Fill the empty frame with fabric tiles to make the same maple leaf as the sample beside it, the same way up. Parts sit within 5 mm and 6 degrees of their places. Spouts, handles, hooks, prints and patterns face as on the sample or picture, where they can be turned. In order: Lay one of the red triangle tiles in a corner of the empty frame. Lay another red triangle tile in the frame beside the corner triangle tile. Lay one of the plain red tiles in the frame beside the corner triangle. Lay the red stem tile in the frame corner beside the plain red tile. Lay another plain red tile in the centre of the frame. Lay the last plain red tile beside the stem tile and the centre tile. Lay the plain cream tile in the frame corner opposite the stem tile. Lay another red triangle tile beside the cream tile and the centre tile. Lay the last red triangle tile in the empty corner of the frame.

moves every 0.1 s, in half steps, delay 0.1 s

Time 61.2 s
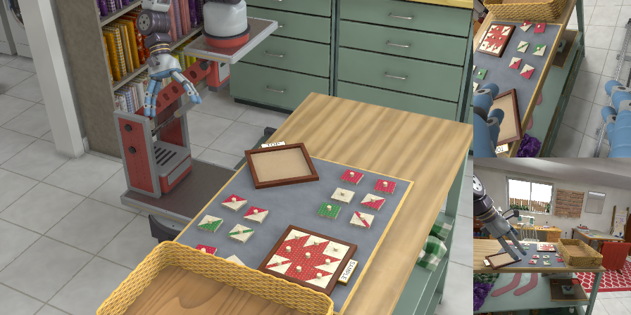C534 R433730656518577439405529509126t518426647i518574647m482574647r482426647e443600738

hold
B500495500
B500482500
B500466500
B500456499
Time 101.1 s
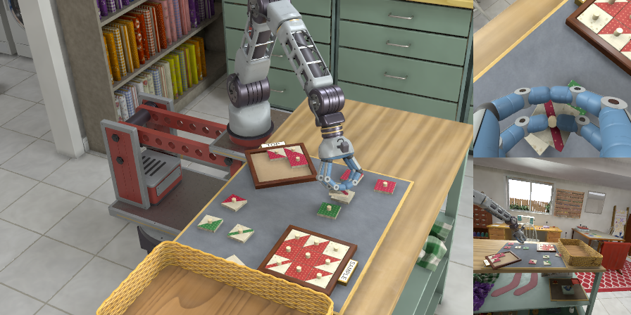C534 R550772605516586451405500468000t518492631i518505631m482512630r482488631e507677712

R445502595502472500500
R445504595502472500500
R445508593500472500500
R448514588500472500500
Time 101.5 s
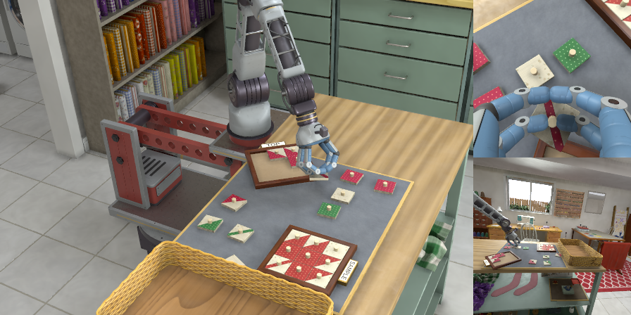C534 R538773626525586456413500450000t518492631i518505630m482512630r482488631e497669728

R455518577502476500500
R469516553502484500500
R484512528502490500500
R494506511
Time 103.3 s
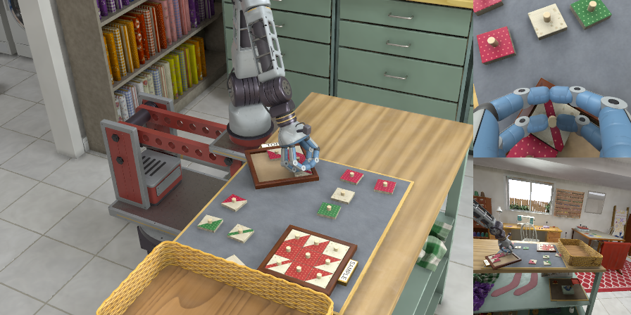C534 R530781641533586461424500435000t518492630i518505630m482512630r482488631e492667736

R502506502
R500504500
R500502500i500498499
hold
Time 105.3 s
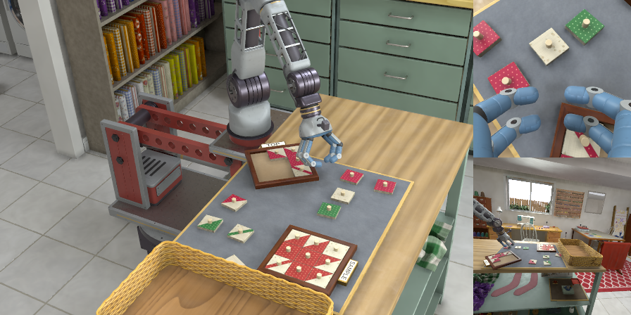C534 R544775637519587455408500461027t518478630i518521630m482521630r482478630e496667736

R551500488502536500500
R552502486502536500500
R552502486502534500500
R549506489500532500500
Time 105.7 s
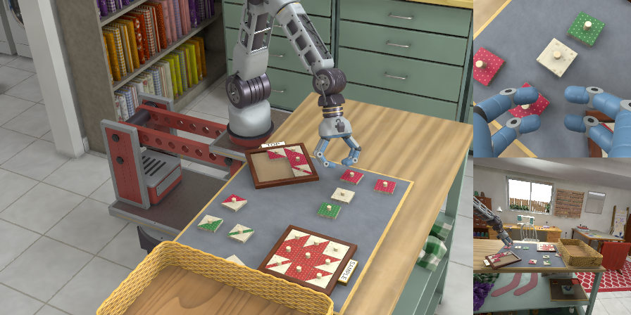C534 R555776634507588453401500486027t518478630i518521630m482521630r482478630e504669731

R545510490500530500500
R530510494500520500500
R515508495500512500500
R506504499
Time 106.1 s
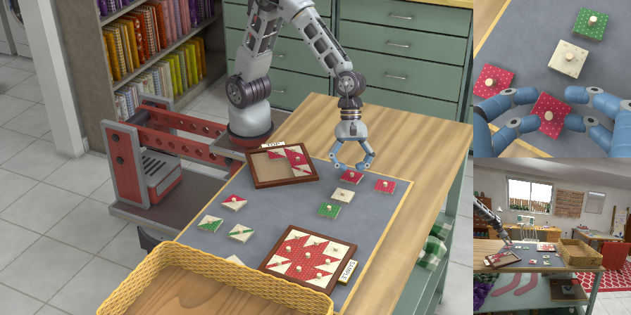C534 R562777633498588453400500504027t518478630i518521630m482521630r482478630e512673725

hold
R500500500
hold
R500502500t500501500m500499500r500501500
R500510500t500505500i500496500m500495500r500505500
R502520498
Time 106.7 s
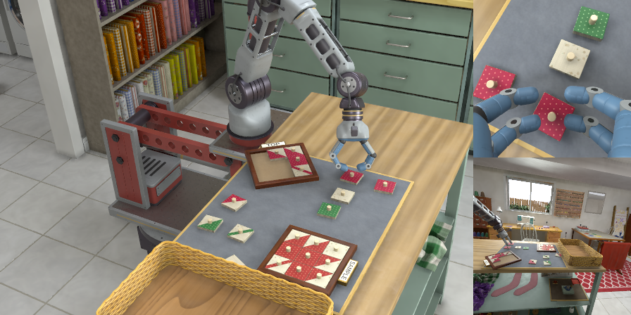C534 R563778633498588453400500505027t518478630i518521630m482521630r482478630e513673725

R502524498i500496500m500495500r500505500
R502522498t500503500i500496500m500495500r500505500
R500516498i500496500m500495500r500505500
R500510500t500503500i500496500m500495500r500505500
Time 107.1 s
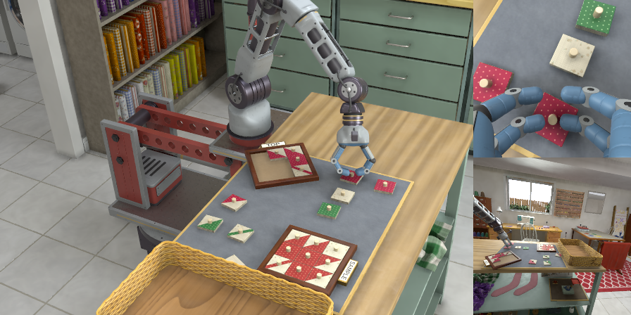C534 R563782632498588453400500505018t518483630i518517630m482516630r482484630e515674723

Rt500503500i500496500m500495500r500505500
R500500500t500503500i500496500m500500501r500501500
Rt500504501i500496501m500501500r500499500
Rt500504500i500496500
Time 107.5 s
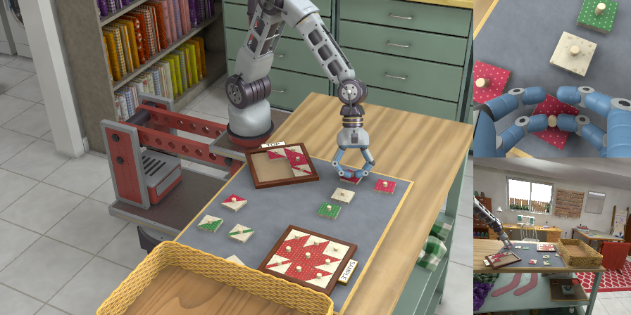C534 R563784632498588453400500505010t518487630i518513630m482512631r482488631e515674722

Rt500504500i500495500
Rt500504500i500495500
Rt500504500i500495500
Rt500504500
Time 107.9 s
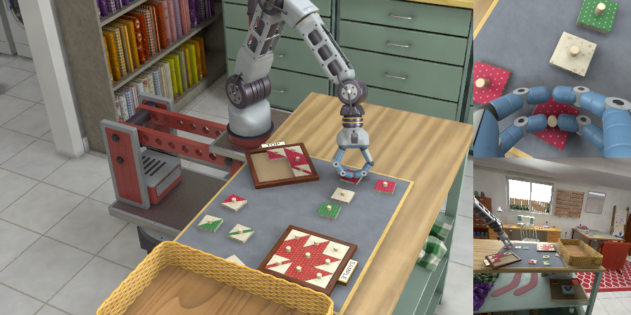C534 R563784632498588453400500505000t518492630i518508630m482513631r482486631e515674722

Rt500500499i500499499m500498499r500502499
R500494500t500500498i500497497m500496498r500504498
R500484500
R500468500t500502499i500496499m500496499r500504499
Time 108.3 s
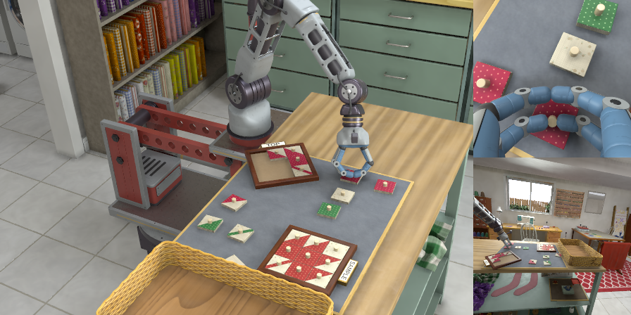C534 R563783632498588453400500505000t518492630i518506630m482512630r482488630e515674722

R498458502500496500500i500497499
R491458502500488500500
R485464505502478500500
R480478508502470500500
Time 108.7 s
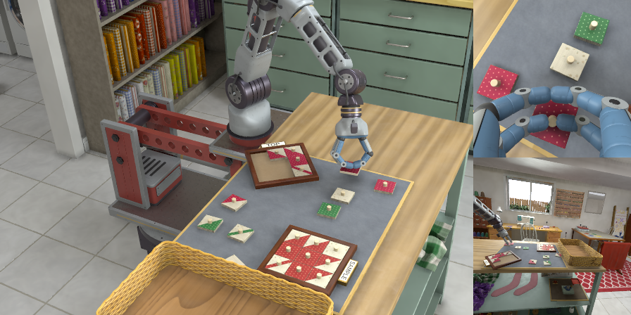C534 R562775633500588453400500499000t518493630i518505630m482512631r482488631e512672726

R475490512500464500500
R475498513500462500500
R473500511500462500500
R473500511500460500500
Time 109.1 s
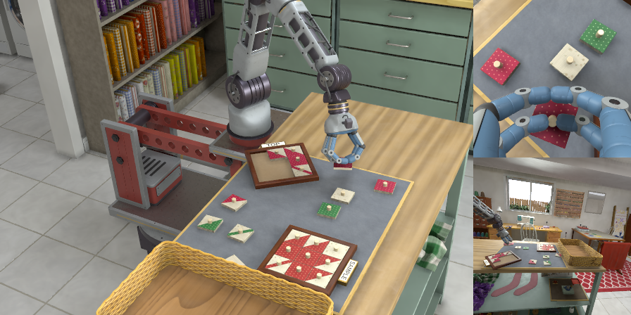C534 R558772635512588455404500473000t518493630i518505630m482512631r482488631e505669731

R473500513502460500500
R475500513502460500500
R475502513500460500500
R473500513500460498500
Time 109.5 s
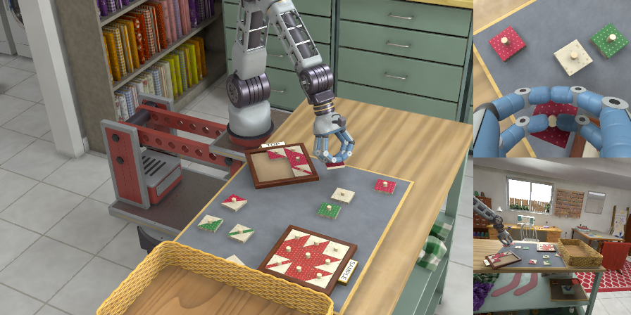C534 R552772638525589460415500447000t518493630i518505630m482512631r482488631e499668734

R473500515500460500500
R473500515500460500500
R473500515500460500500t500501499
R473500513500460500500
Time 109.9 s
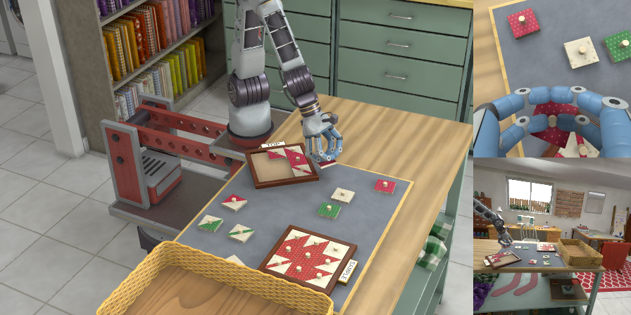C534 R547772641535588469434500425000t518493630i518505630m482512631r482488631e496667736

R473500515502460500500
R473500515502460500500
R471500515500460500500
R470500517500460500500
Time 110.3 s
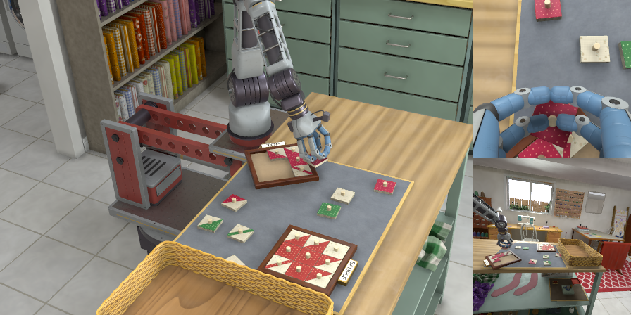C534 R541772644542588481458500409000t518492630i518505630m482512631r482488631e493667735

R470500517500460500500
R471500515500460500500
R469500514500462500500
R469500514502462500500
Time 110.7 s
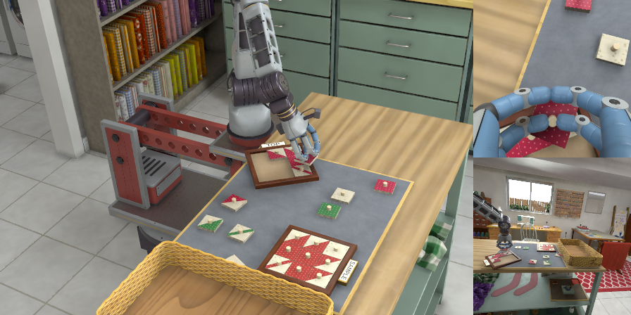C534 R534772648546588493486500401000t518492630i518505630m482512631r482488631e491667733

R468500516502460500500
R468502516500460500500
R469500514500462500500
R469500514502462500500
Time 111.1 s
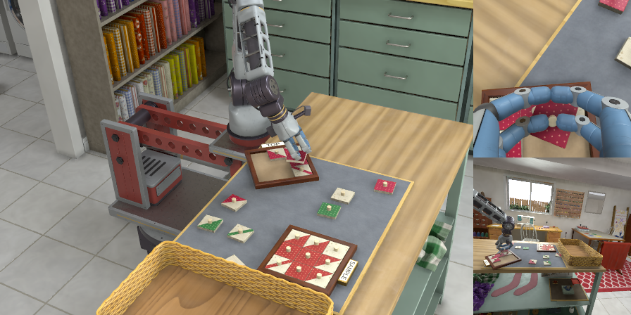C534 R528772652547588505512500401000t518492630i518505630m482512631r482488631e490668729

R467500514502462500500
R466502516500460500500
R468506516500460500500
R469514514500464500500
